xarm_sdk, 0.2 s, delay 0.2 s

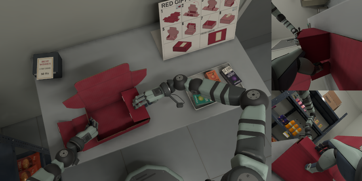R 479 -105 93, 1 67 -74, 6 74 67, 56, tips 13 5 105, 18 73 106, 4 75 105, -10 70 102. L 513 127 44, 74 -20 -65, 14 98 -14, 0, tips 12 -32 104, 15 -41 105, 4 -44 104, -12 -44 103. Base. Camera 239 54 1038, 31 -17 -93, -44 -90 2
right.set_servo_cartesian([478.7, -105.4, 93.3, 137.6, -1.7, 176.9])
right.set_gripper_position(586)
right.move_thumb(12.8, 5.5, 104.8)
right.move_index(17.5, 72.6, 105.6)
right.move_middle(3.8, 74.7, 105.2)
right.move_ring(-10.1, 69.7, 102.4)
left.set_servo_cartesian([513.0, 127.2, 43.6, -167.5, 48.6, -178.7])
left.set_gripper_position(0)
left.move_thumb(11.8, -31.6, 104.3)
left.move_index(15.5, -41.3, 105.1)
left.move_middle(3.7, -43.5, 104.0)
left.move_ring(-11.6, -44.3, 102.6)
base.move(0.0, 0.0, 0.0)

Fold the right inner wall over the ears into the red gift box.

right.set_servo_cartesian([480.4, -100.5, 80.8, 149.3, -0.9, 177.3])
right.set_gripper_position(358)
right.move_thumb(12.8, 13.6, 104.8)
right.move_index(17.5, 67.6, 105.6)
right.move_middle(3.8, 70.9, 105.1)
right.move_ring(-10.1, 66.8, 102.4)
left.set_servo_cartesian([513.9, 128.0, 40.3, -167.6, 48.8, -178.5])
left.set_gripper_position(1)
left.move_thumb(19.8, -67.1, 82.8)
left.move_index(15.2, -17.5, 91.1)
left.move_middle(4.1, -34.5, 99.5)
left.move_ring(-9.6, -36.2, 98.6)
